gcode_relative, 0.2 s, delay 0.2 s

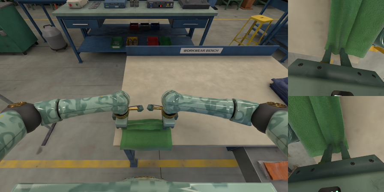R 392 -110 841, 0 1 -100, 100 0 0, 26. L 390 100 841, 1 1 -100, -100 2 -1, 26. Base. Head 0 52. Camera 125 0 1418, 62 0 -78, 0 -100 0

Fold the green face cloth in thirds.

T1 G91 G1 X-3.5 Y0.0 Z0.5 A0.0 B0.0 C0.0 S39.7
T2 G91 G1 X-3.4 Y0.1 Z0.0 A0.0 B0.0 C0.0 S39.1
